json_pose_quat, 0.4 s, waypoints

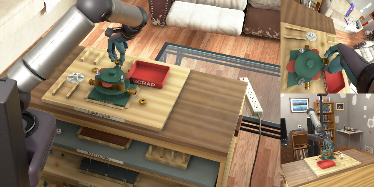R 565 -245 137, -9 -6 -99, 75 66 -11, 29, tips 16 25 124, 24 69 125, 6 69 125, -10 41 66, -21 39 59. Camera -941 -430 1107, 80 5 -60, 9 -100 3
{"arm": {"position": [0.565, -0.245, 0.137], "rotation": [0.026, -0.412, -0.909, 0.046], "gripper": 0.029, "thumb": [0.016, 0.025, 0.124], "index": [0.024, 0.069, 0.125], "middle": [0.006, 0.069, 0.125], "ring": [-0.010, 0.041, 0.066], "little": [-0.021, 0.039, 0.059]}}

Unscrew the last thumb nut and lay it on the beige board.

{"arm": {"position": [0.564, -0.245, 0.138], "rotation": [0.041, -0.800, -0.598, 0.029], "thumb": [0.016, 0.024, 0.125], "index": [0.024, 0.068, 0.125], "little": [-0.022, 0.039, 0.059]}}
